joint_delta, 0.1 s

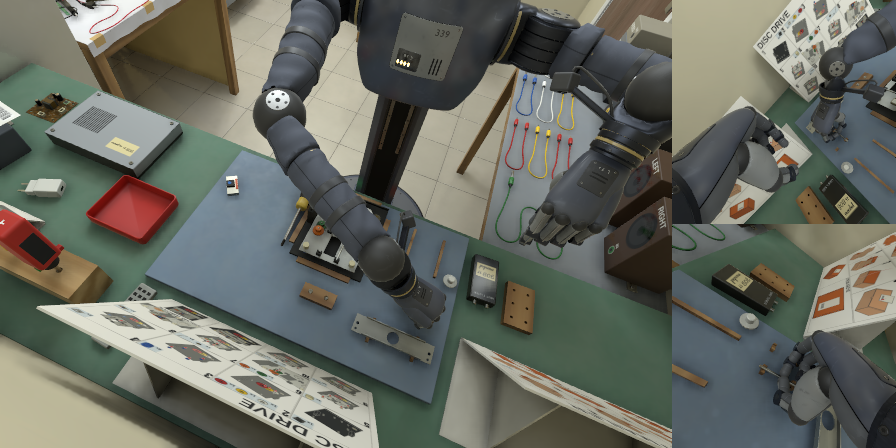R joints 77 2 -91 56 107 -53 -37, 562 127 15, -11 1 -99, 12 99 0, 0, tips 18 38 106, 19 51 108, 7 44 65, -10 41 58, -21 40 52. L joints 102 63 -78 117 85 -77 34, 502 223 275, 0 0 -100, -93 38 0, 15, tips 15 -26 124, 15 -68 126, 7 -44 74, -10 -40 66, -21 -39 60. Torso joints 654. Camera 869 -32 708, -54 -6 -84, -26 96 10

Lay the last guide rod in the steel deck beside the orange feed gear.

R508505503511499496510500t501505498i501496497m500500499r499501499l500500500 L500500500500500500500501t500501500i500500500m500500500r500500500l500500500
